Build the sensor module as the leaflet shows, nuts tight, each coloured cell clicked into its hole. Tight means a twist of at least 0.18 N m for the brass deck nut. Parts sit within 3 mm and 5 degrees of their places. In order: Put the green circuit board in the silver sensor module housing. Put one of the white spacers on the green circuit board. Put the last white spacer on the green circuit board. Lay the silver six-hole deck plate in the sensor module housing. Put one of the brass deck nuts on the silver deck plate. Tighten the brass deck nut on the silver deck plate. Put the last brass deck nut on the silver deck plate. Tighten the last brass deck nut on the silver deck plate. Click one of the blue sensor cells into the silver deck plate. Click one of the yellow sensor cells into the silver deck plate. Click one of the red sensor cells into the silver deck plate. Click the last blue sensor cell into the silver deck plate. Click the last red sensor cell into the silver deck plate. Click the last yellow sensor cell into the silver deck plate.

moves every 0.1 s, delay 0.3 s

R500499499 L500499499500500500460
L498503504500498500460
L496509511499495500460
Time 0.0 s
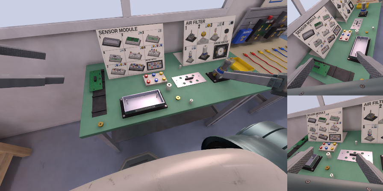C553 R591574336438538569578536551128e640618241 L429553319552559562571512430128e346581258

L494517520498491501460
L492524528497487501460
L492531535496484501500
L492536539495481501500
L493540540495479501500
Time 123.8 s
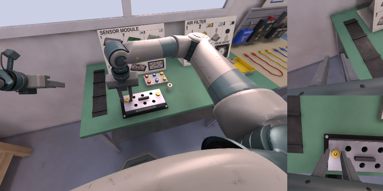C553 R479617330500600500594500535032e557559360 L392600341497579561600499506034e339568239

R501499499500435501500
R501499500500435500500e500497500
R501499500501435500500
R501499500500435500500
R501499499500434500500
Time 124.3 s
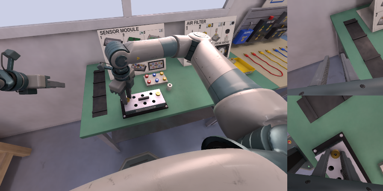C553 R479617329500600500532500595032e558559360 L392601341497579561600499506034e339568239

R501499499500434500500
R501499499500435500500
R501499499500435500500
R501499500500435500500
R501499500500435500500e500498500
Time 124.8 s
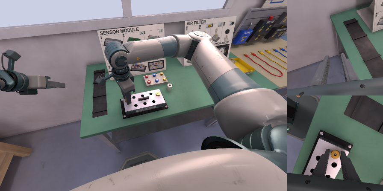C553 R479618330500600500439500579032e558558360 L392601341497579561600499506034e339568239

R501499500500435500500
R501499499500434500500
R501500499500434500500
R501499499501435500500
R501499499501435500500
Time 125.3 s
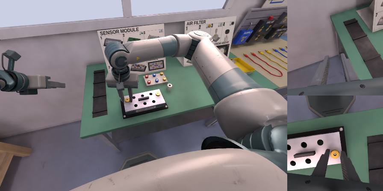C553 R479618330500600500400500494032e558558360 L392601341497579561600499506034e339568239

R501499499500438500500
R501499499500456500500
hold
hold
R501500500500499500468
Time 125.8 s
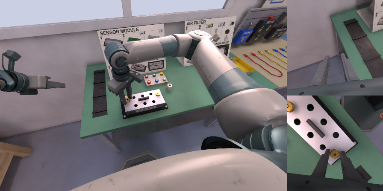C553 R479618330500600500453500412032e558558360 L392601341497579561600499506034e339568239

hold
hold
hold
R501500499500503500500
R501500499500522500500e502498501
R501500499500543500500
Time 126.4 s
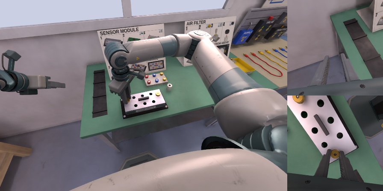C553 R479618330500600500458500409025e557558360 L392601341497579561600499506034e339568239

R501500499500558501500
R501500499500564501500
R501500499500565501500
R501500499499566500500
R501500498499565501500
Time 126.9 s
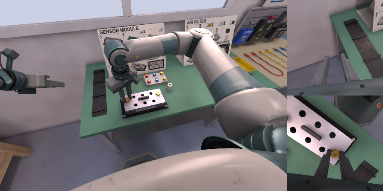C553 R479616330500600500420500440025e558555360 L392600341497579561600499506034e339568239

R501500498500566501500
R501500498500565501500
R501500498500565501500
R501500498500565501500
R501500498500566501500e502502500
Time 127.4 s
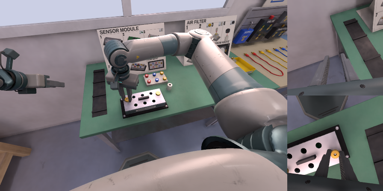C553 R479616330500600501410500543025e557557360 L392600341497579561600499506034e339568239

R501500498500566501500
R501500498500566501500
R501500498500565501500
R501500498500565501500
R501500498500565501500e501501500
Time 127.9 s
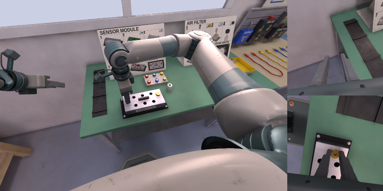C553 R479617330500600501476500597025e557558360 L392600341497579561600499506034e339568239

R501500498499566501500
R500500499499566501500
R500500499499565500500
R501500499499565500500
R501500499500565500500
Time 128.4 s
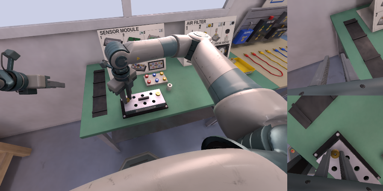C553 R479617330500600501567500574025e558558360 L392601341497579561600499506034e339568239

R501500499500566501500
R501500499500566501500
R501500499500566501500e501500500
R501500499500562500500
R501499499500543500500
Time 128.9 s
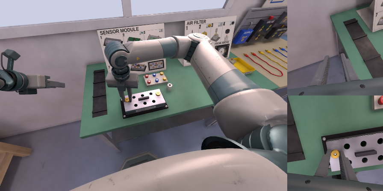C553 R479617330500600500599500485025e557560360 L392601341497579561600499506034e339568239

R501499499500522500500
hold
hold
hold
R501499499500500500514
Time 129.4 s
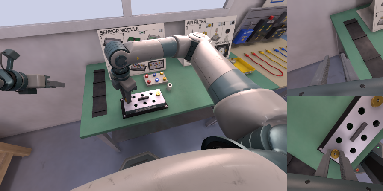C553 R479617330500600500568500427025e557560360 L392600341497579561600499506034e339568239

R501499499500500500507
hold
hold
R501500499500497500500
R501500499500479500500
R501500499500458500500
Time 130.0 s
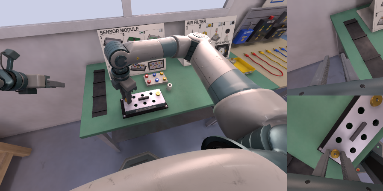C553 R479617330500600500568500426032e557560360 L392600341497579561600499506034e339568239

R501499499500442500500
R502499499500436500500
R502499500500435500500
R502499500500435500500
R501499500500435500500
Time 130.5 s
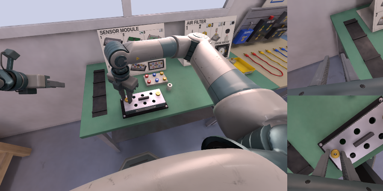C553 R479617329500600500594500467032e557559360 L392600341497579561600499506034e339568239

R501499499500434500500
R501499499500434501500e502497500
R501499499500435501500
R502499500500435500500
R501500500501435500500
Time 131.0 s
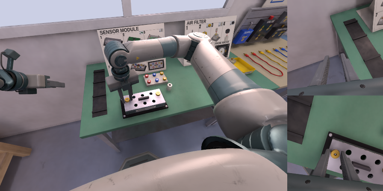C553 R479617330500600500580500561032e557559360 L392600341497579561600499506034e339568239

R501499500501435500500
R501499499500435500500
R501499499500434500500
R501499499500434500500
R501499500500435500500
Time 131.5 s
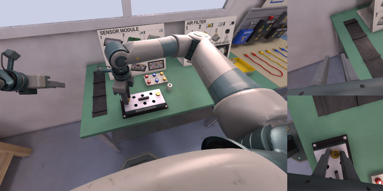C553 R479618330500600501504500600032e558558360 L392601341497579561600499506034e339568239

R501499500500435500500e500496500
R501499499500435500500
R501499499500435500500
R501499499500435500500
R501500500500434500500
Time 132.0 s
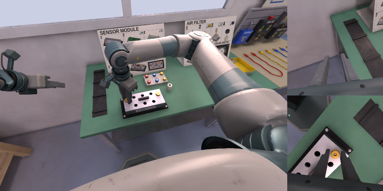C553 R479618330500600500414500551032e558557360 L392601341497579561600499506034e339568239

R501500500500434500500
R501500499501435500500
R501499499501435500500
R501499499501438500500
R501499499500456500500
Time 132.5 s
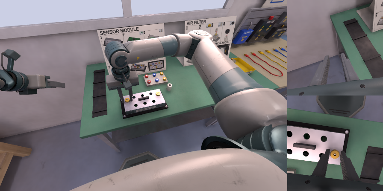C553 R479618330500600500406500465032e558557360 L392601341497579561600499506034e339568239

hold
R501499499500493500500
R501499500500499500468
hold
hold
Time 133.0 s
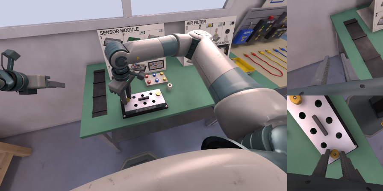C553 R479618330500600500457500410032e558557360 L392601341497579561600499506034e339568239

hold
R501499499500504500500
R501499499500522500500e499496500
R501499499500542500500
R501499499500558500500
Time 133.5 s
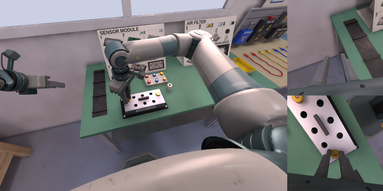C553 R479618330500600500457500410025e558557360 L392601341497579561600499506034e339568239

R501499499500563500500
R501499499500565500500
R501499498500565500500
R501499498500566500500
R501499498500565500500
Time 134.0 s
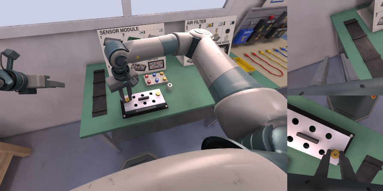C553 R479617330500600500410500457025e558556360 L392600341497579561600499506034e339568239

R501499498500565501500
R501499498500565501500
R501499498500566501500
R501499498500566501500
R501499498500565501500e501500500
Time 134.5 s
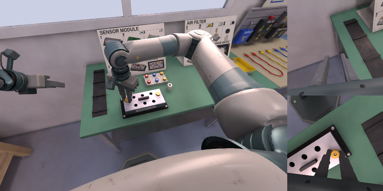C553 R479617330500600501420500559025e558557360 L392600341497579561600499506034e339568239

R501499498500565501500
R501499498500565501500
R501499498500566501500
R500499498500565501500
R500499498500565501500
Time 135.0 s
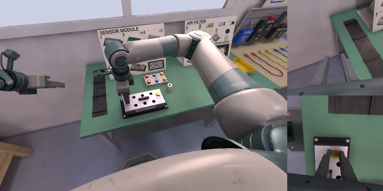C553 R479618330500600500505500600025e558558360 L392601341497579561600499506034e339568239

R500499499500565501500
R500499499499566501500
R501499499499566501500e500501499
R501499499499565501500
R501499499500565500500
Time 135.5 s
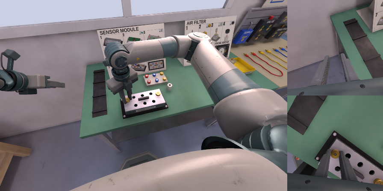C553 R479618330500600501586500551025e557560360 L392600341497579561600499506034e339568239

R501499499500565500500
R501499499500566500500
R501499499500562500500
R501499499500544500500
hold
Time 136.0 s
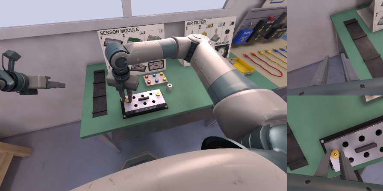C553 R479618330500600500594500466025e558561360 L392601341497579561600499506034e339568239

hold
hold
hold
R501499499500500500514
R501499499500500500507
